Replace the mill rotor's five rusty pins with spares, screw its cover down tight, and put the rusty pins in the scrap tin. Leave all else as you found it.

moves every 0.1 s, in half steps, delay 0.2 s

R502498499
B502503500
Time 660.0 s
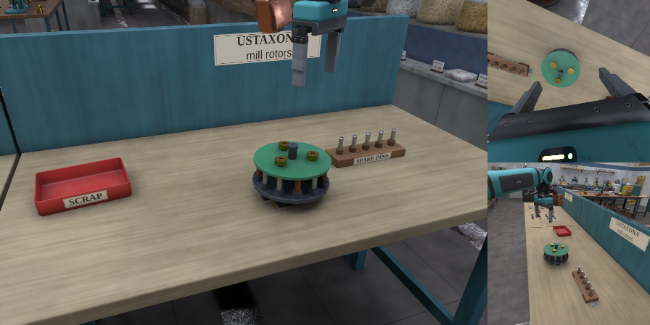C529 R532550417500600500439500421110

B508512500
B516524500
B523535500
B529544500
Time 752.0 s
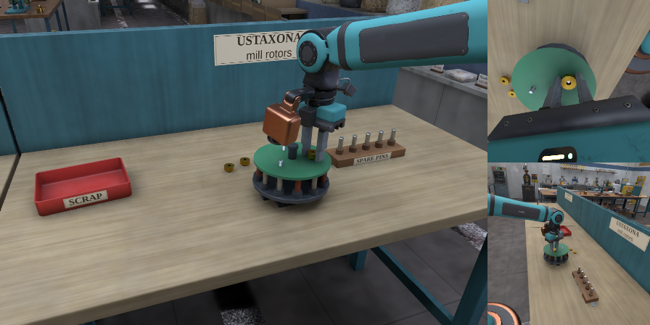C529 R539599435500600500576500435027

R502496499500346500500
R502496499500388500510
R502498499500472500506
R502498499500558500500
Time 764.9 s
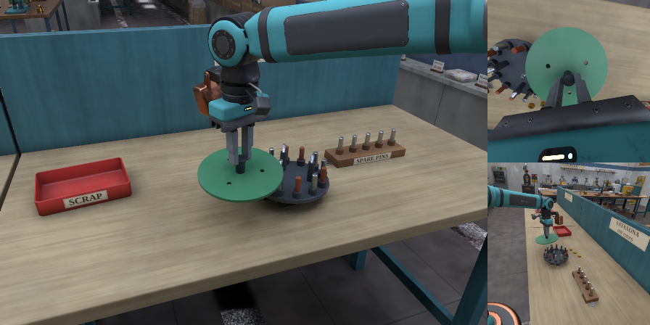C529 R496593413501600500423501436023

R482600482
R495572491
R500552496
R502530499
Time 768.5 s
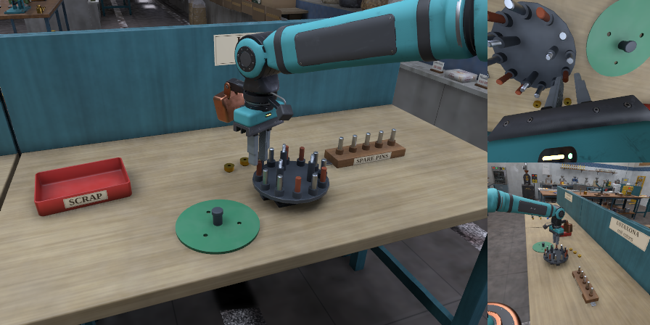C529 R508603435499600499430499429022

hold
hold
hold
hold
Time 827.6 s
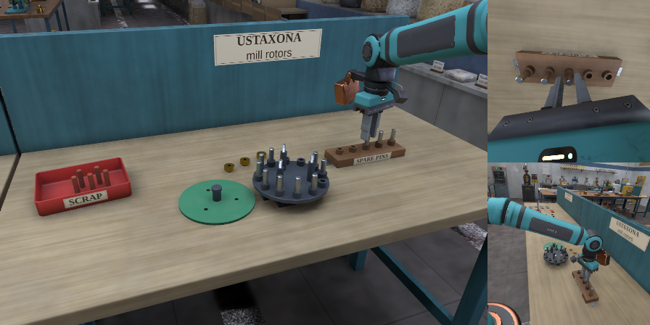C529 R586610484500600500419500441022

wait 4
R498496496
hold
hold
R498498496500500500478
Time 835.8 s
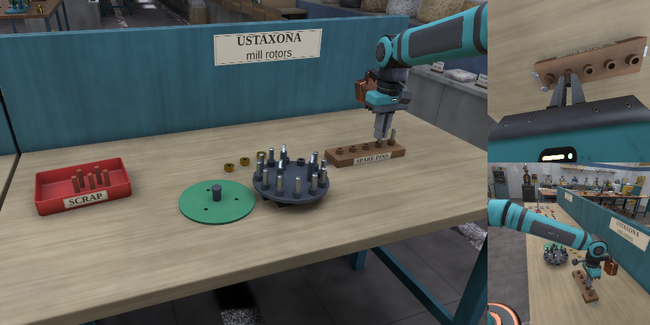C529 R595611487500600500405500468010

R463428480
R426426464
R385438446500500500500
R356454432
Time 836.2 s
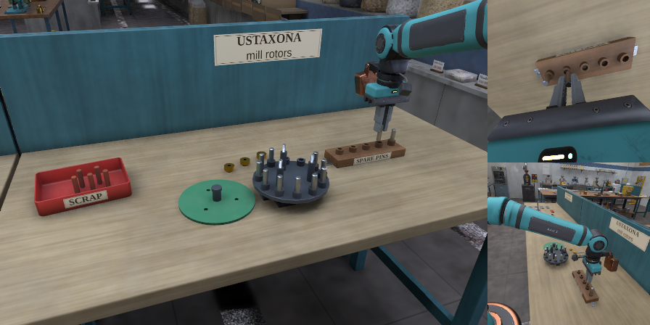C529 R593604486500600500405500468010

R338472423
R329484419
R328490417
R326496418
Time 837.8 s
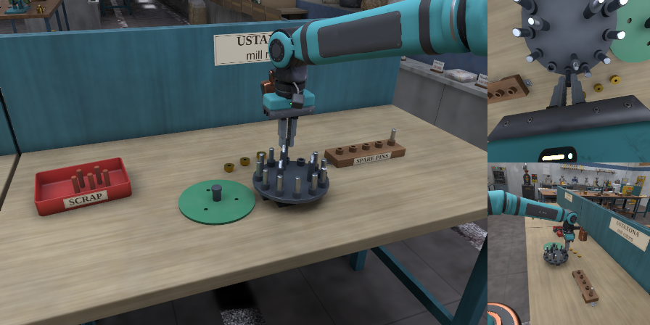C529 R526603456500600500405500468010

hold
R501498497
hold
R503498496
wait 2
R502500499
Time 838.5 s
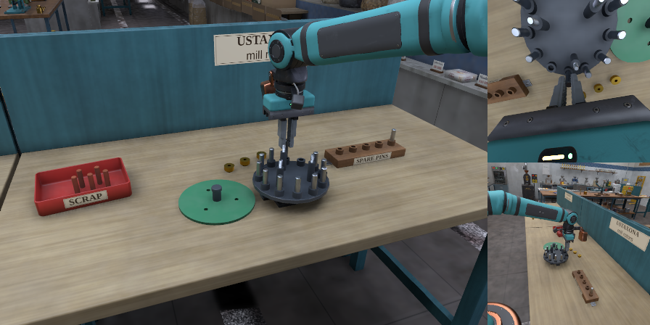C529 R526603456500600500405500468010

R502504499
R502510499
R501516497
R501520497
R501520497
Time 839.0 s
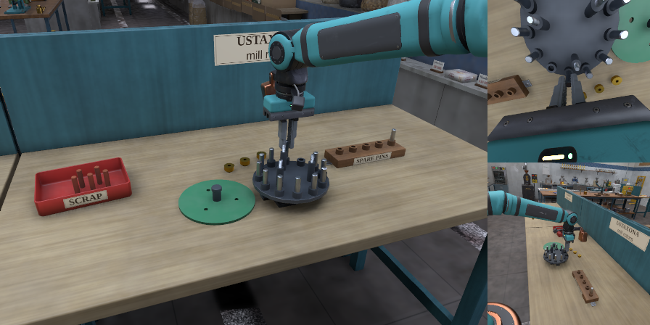C529 R526604456500600500405500468010

R501516497
hold
hold
hold
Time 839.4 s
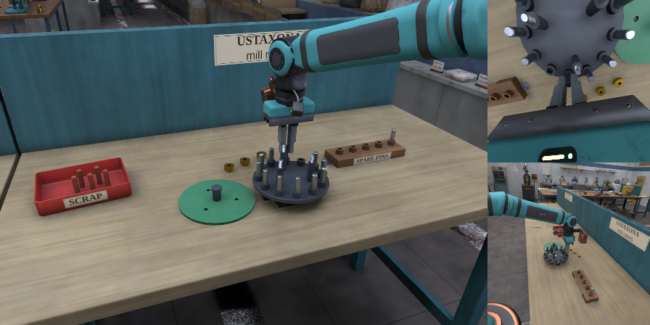C529 R526607456500600500405500468010

R501498497500500500512
hold
hold
hold
R499494498
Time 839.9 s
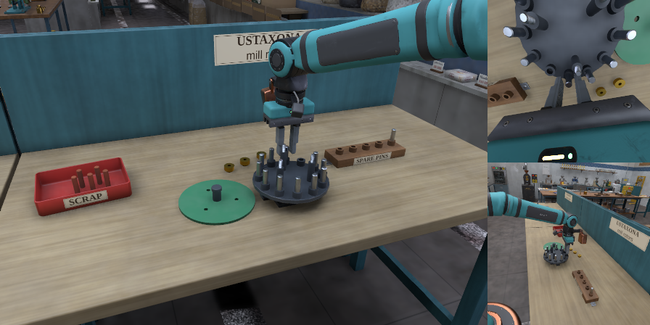C529 R526608456500600500405500468022

R499472498
R504450500
R528436511500496500500
R556436523500494500500
R597450541500490500500
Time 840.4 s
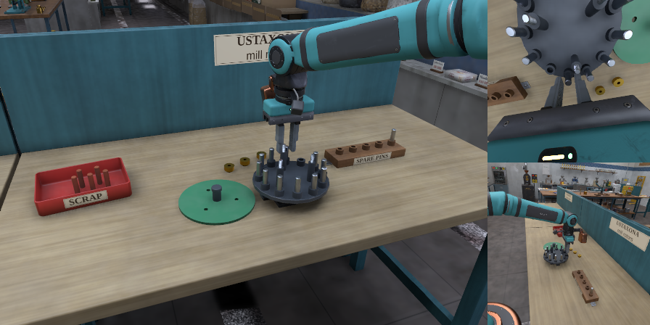C529 R526605456500600500405500468022

R628470554500488500500
R651488563500486500500
R660502567500486500500
R663512570502486499500
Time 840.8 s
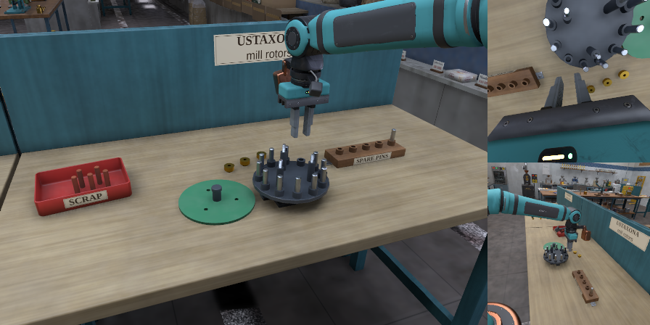C529 R538597461500600500407500464022

R663516570502486499500
R665520569501486497500
R665520569501486497500
R665522569501486497500
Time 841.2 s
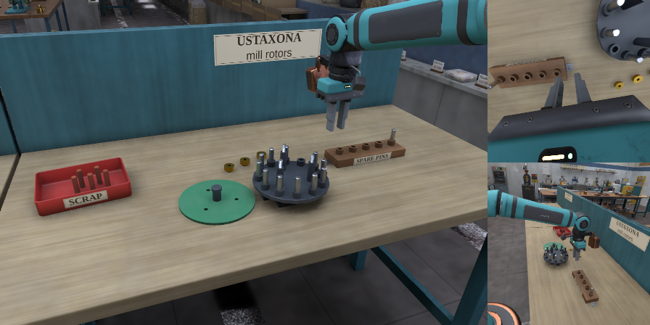C529 R562598471499600500410499457022

R662522568502486499500
R651524563502486499500
R631526555502488499500
R597530541501490497500
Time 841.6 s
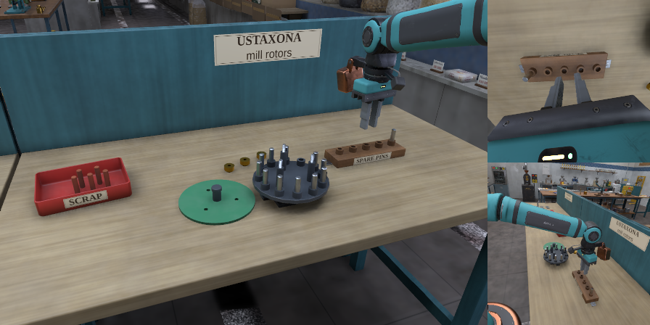C529 R587601482499600500413499451022

R565532526
R533534512
R515534504
R504528500
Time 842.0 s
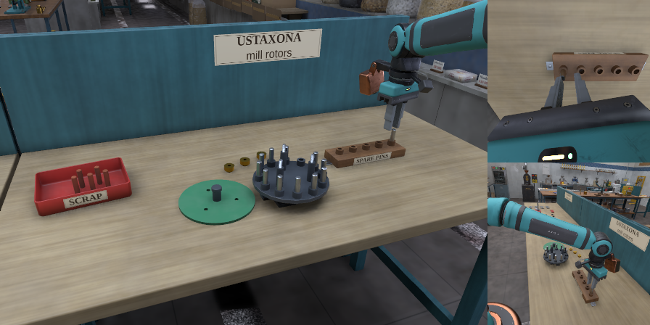C529 R604606490500600500416500446022

R501518497500500500500
hold
hold
hold
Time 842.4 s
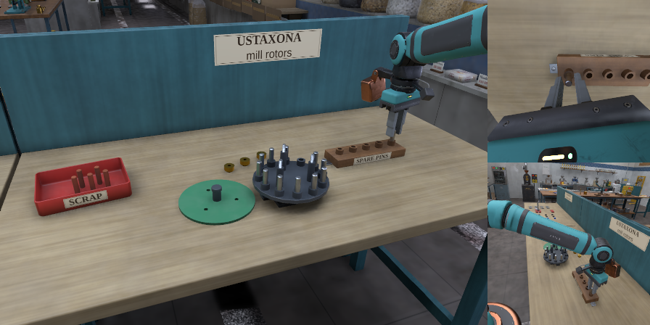C529 R606611491500600500416500446022

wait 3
R499496498
hold
hold
R499496498500500500478
hold
hold
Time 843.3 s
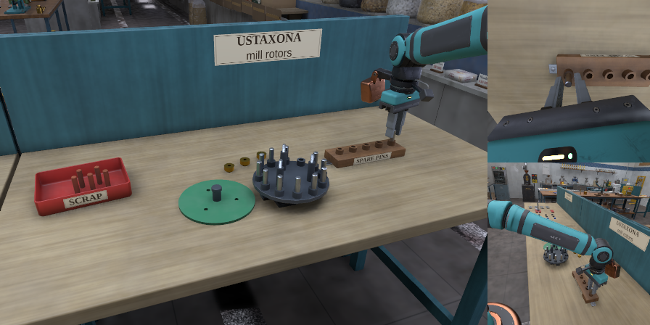C529 R606611491500600500416500446022

hold
R501486497
R501466497
R488450490
R467444479
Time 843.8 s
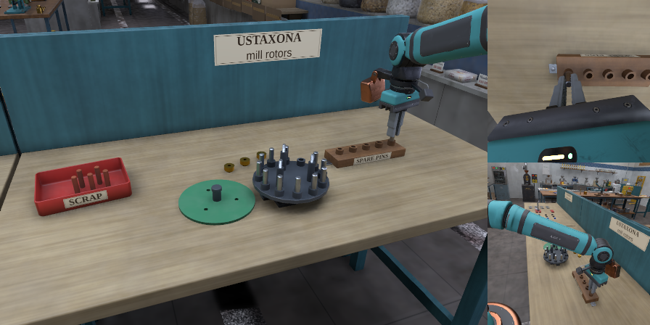C529 R606611491500600500416500446010

R434450462
R399458446
R373468430
R355474421
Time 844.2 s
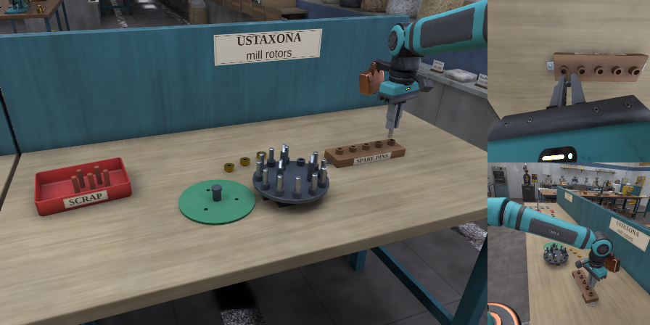C529 R602604489500600500416500446010

R348480416
R345486415
R345488415
R345490415
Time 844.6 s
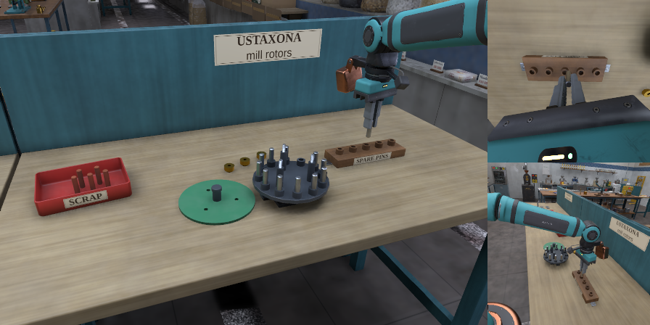C529 R581600478501600500416501446010

R347490414
R348492416
R363498424
R385504437
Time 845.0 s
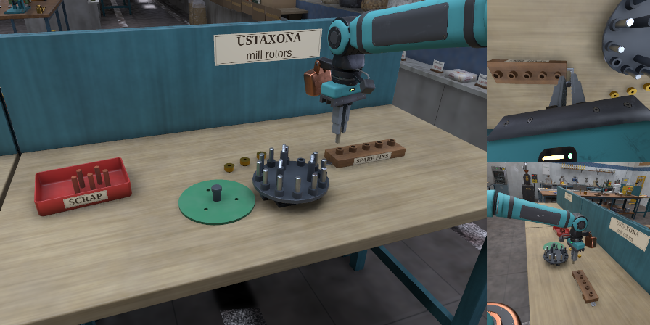C529 R557598466501600500416501445010

R418514454
R452522472
R479526486
R495520494
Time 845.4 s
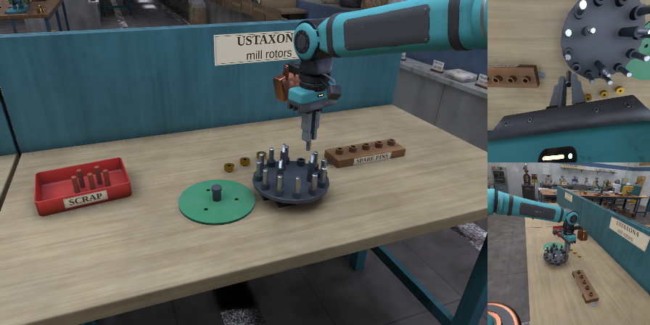C529 R538599455501600500416501445010

R499512498
hold
hold
R501500497
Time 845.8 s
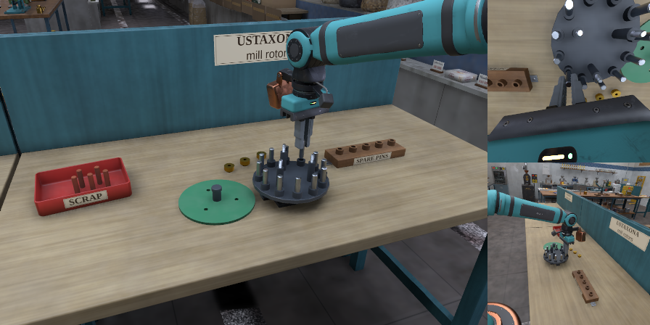C529 R536602454500600500416500446010

hold
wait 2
R502500499
R500502500
R500510500
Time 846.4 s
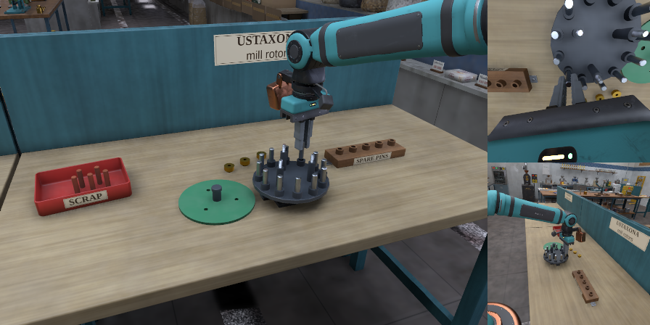C529 R536603454500600500416500446010

R500516500
R501520497
R501522497
hold
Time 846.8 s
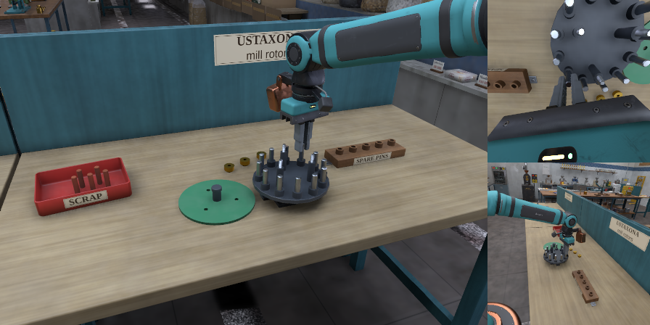C529 R536604454500600500416500446010

hold
hold
hold
R499498498500500500511
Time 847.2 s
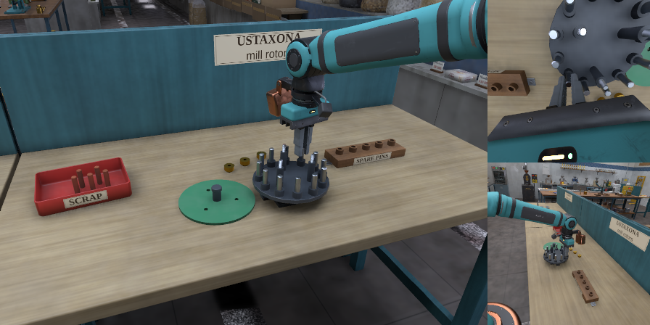C529 R536607454500600500416500446010

hold
hold
hold
R502494499
R502472499
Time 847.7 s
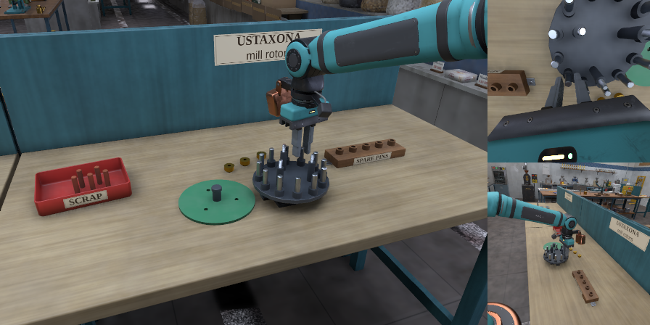C529 R535607454500600500416500446021

R498444496500498500500
R486414489500492500500
R467398479500486500518
R431414461502480499500
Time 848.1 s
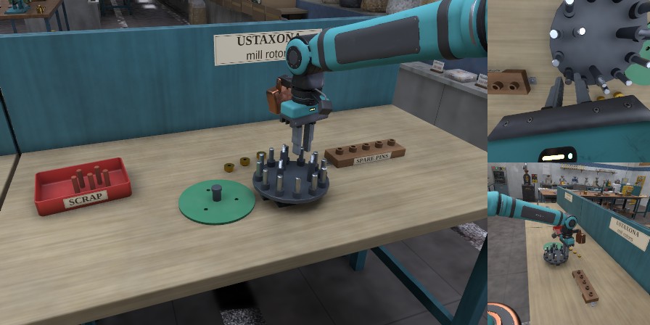C529 R536605454500600500416500445021

R400446445500478500500
R374490432500476500500
R361522425500476500500
R357546420501474502500
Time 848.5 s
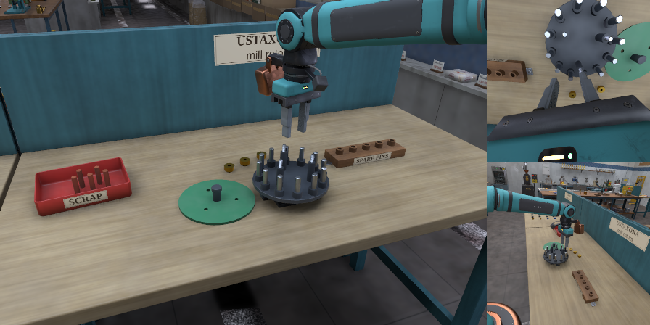C529 R528591450500600500421500438039

R357560420501474502500
R362568422499474503500
R370570429498476501500
R393564440498480501500
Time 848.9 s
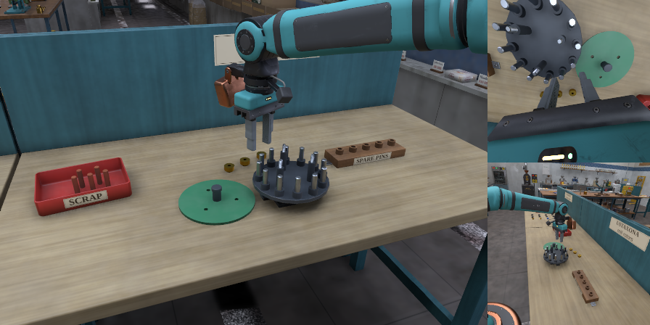C529 R506596439501600501430501428039

R418556454498484501500
R450548472
R477542485
R491532496
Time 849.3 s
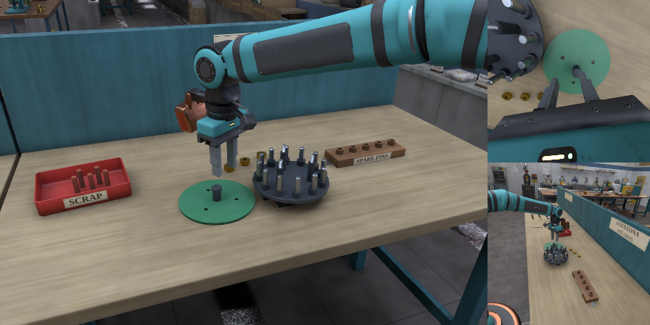C529 R488606429501600500439501421039

R499520498
hold
hold
hold
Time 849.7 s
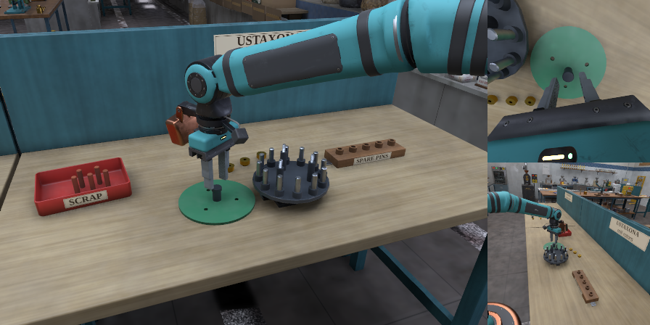C529 R485612427500600500441500420039

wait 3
R502498499
hold
hold
R501514502
R502528504
R502538504
R501536502
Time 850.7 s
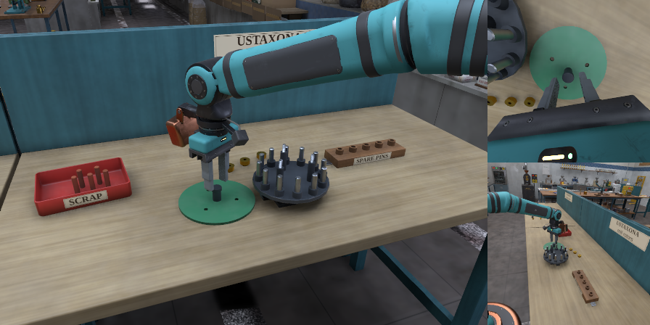C529 R485613427500600500441500420039

R502524499
R502512499501500502460
R502504499
hold
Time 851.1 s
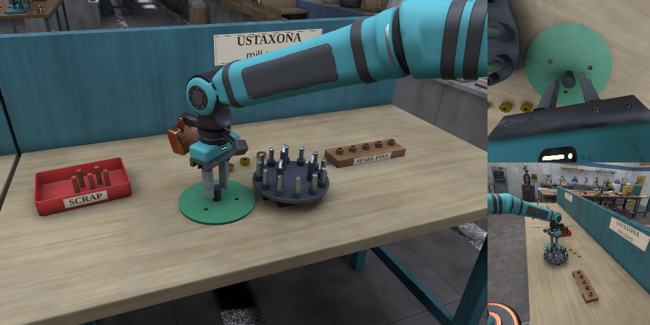C529 R485619428500600500441500420039

hold
hold
R495492498
R487486496
R479472495
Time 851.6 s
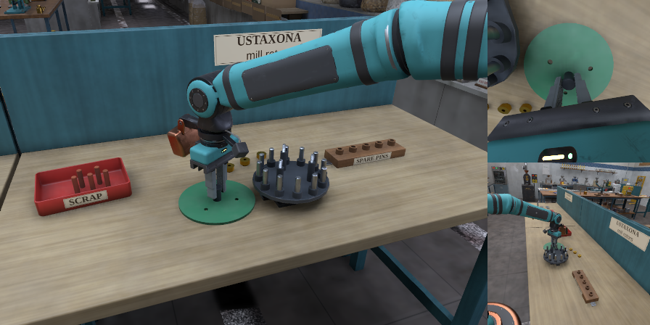C529 R485619428500600500441500420023

R476456492
R479428495500502500500
R485404496500504500500
R492380497500508500500
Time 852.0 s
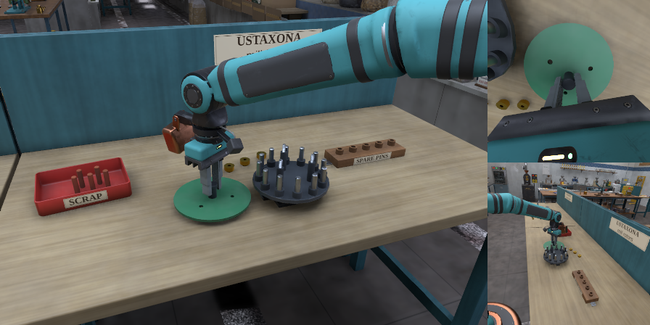C529 R482616427500600500441500420023

R502368499500510500500
R521372503500510500500
R549386509500510500500
R592414518500510500500
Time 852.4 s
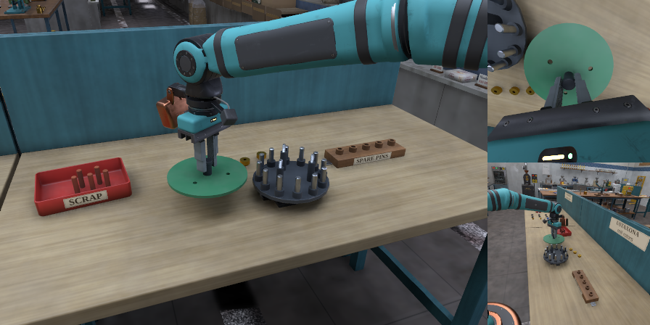C529 R480599427500600500438500422023

R633442527500512500500
R663466534502512499500
R678484538502512499500
R675498537502512499500
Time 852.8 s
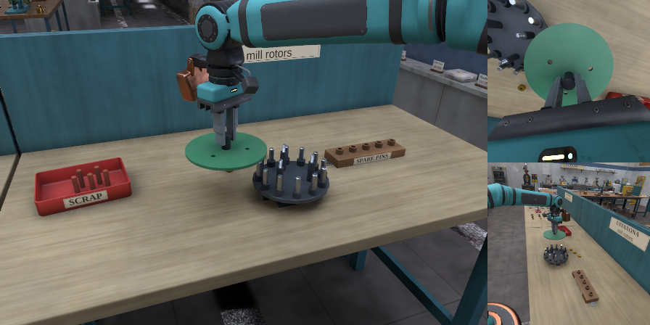C529 R494587430500600500433500426023

R662508532500512500500
R624518524500510500500
R584524516
R544524507
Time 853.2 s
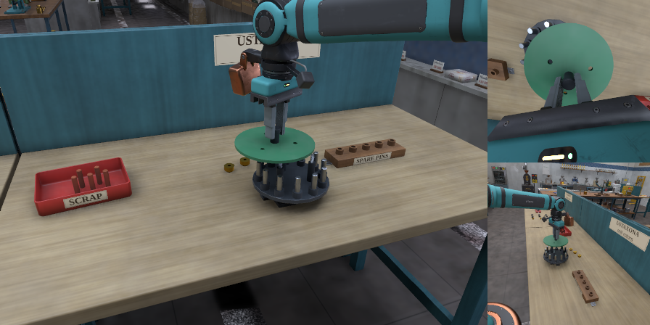C529 R520586436499600500428500430023

R520520503
hold
hold
R501498497
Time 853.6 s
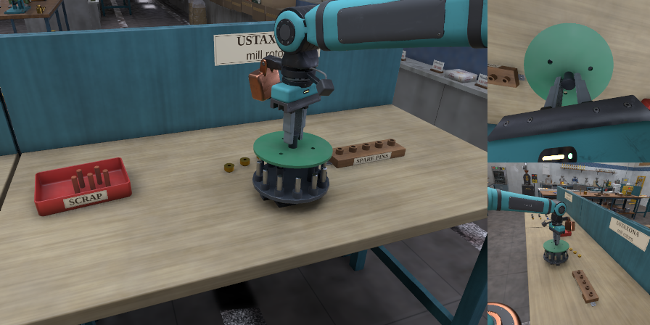C529 R528591437500600500427500431023

R501496497500502500500
hold
hold
hold
hold
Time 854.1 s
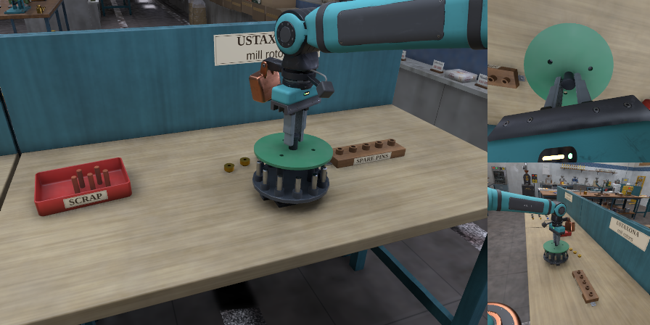C529 R528591437500600500427500432023

R501498497
R501508497
R501518497
R502528499
R502532499
R502524499
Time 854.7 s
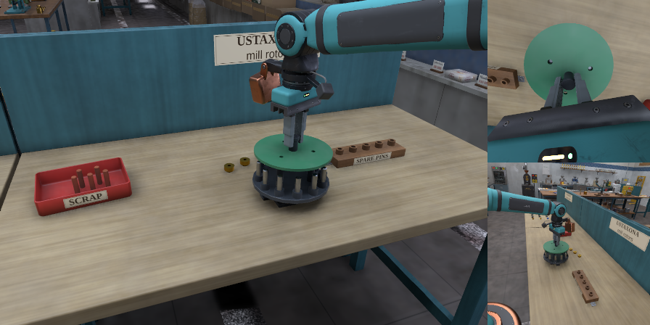C529 R528593437500600500427500432023

R501512497
hold
hold
hold
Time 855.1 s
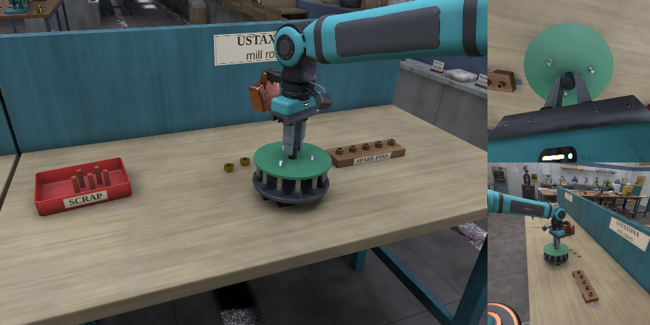C529 R528597437500600500427500432023

R501500497500500500517
hold
hold
hold
R500494500
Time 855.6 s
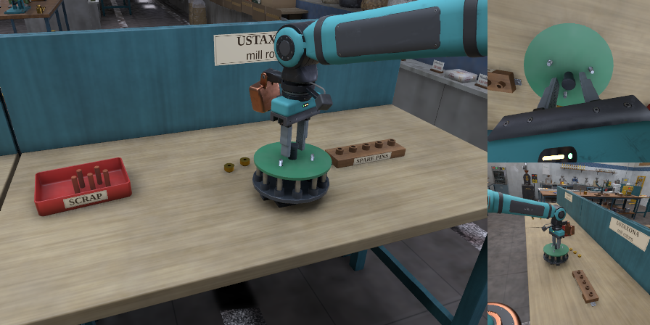C529 R528597437500600500427500432040

R500472500500496500500
R498448505500492500500
R491442527500480500500
R482452554500468500497
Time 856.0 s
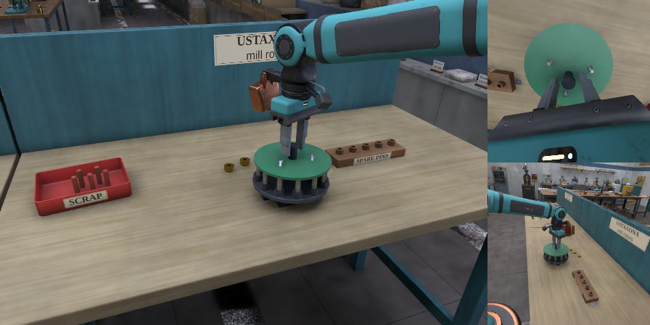C529 R528596437500600500427500432040

R467488595500450500500
R456522625500436500500
R451552646500424500500
R447572652500420500500
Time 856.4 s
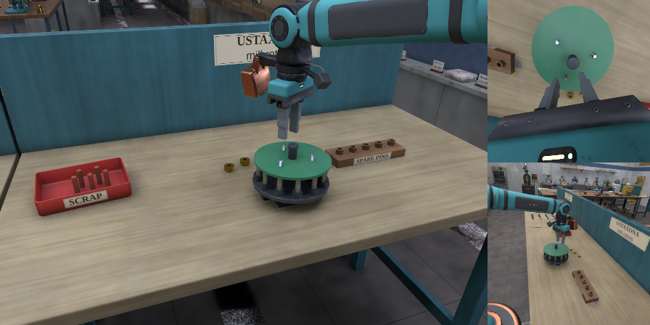C529 R524590446500600500440500420037

R451586646502418499500
R453594633503422501500
R466594602503432501500
R476586568501446502500
